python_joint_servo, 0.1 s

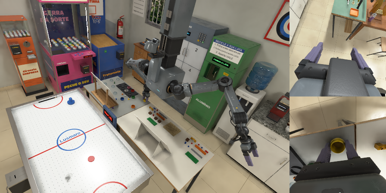R joints -8 72 -119 119 47 -39 61, -122 -344 24, 0 0 -100, -9 100 0, 47. L joints 54 145 -86 95 -44 -11 148, -50 892 453, -10 70 -71, 99 14 0, 94. Torso joints 545. Base. Camera 968 933 1322, -52 -61 -60, -82 56 13
right.servo_j([-0.134, 1.265, -2.073, 2.068, 0.827, -0.675, 1.058])
right.gripper.move(0.047)
left.servo_j([0.945, 2.534, -1.506, 1.663, -0.766, -0.187, 2.582])
left.gripper.move(0.094)
torso.move(0.545)
base.move(0.000, 0.000, 0.000)

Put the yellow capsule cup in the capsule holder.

right.servo_j([-0.134, 1.269, -2.073, 2.071, 0.827, -0.673, 1.057])
right.gripper.move(0.043)
